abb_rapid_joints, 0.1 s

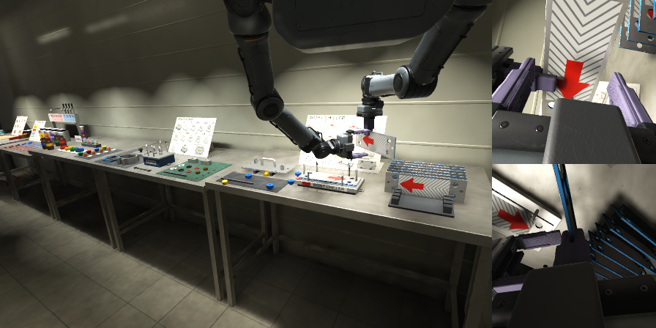R joints 36 -9 -13 55 12 -92 -26, 611 -109 228, -1 0 -100, 49 -87 0, 3. L joints 29 6 -62 42 -2 40 -63, 555 -90 194, 49 -87 0, 0 0 -100, 94. Torso joints 715. Base. Camera -701 33 505, 90 31 -30, 30 -95 -8
T_ROB_R: MoveAbsJ [35.8,-8.7,-12.7,55.3,12.3,-92.4,-26.3], vmax, fine, tool0;
T_ROB_R: g_MoveTo 3.3;
T_ROB_L: MoveAbsJ [29.0,6.0,-62.3,41.9,-2.5,39.6,-63.4], vmax, fine, tool0;
T_ROB_L: g_MoveTo 94.0;
Set_torso [714.9];
Set_base [0.0,0.0,0.0];

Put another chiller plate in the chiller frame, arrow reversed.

T_ROB_R: MoveAbsJ [35.9,-8.7,-12.7,55.2,12.3,-92.5,-26.3], vmax, fine, tool0;
T_ROB_R: g_MoveTo 0.3;
T_ROB_L: MoveAbsJ [29.5,4.6,-62.3,39.6,-2.3,40.8,-63.5], vmax, fine, tool0;
Set_base [0.0,-0.1,0.0];
